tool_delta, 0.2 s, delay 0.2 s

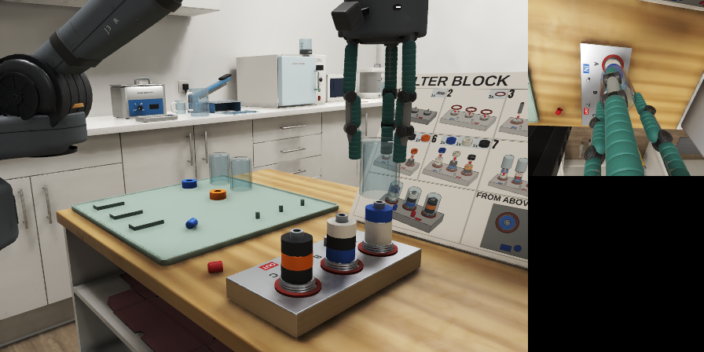R 151 95 576, 1 100 1, 100 -1 1, 50. Base. Camera 267, 0 22 98, 100 2 0

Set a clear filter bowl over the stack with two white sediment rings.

R501500504500499499494 B500500500
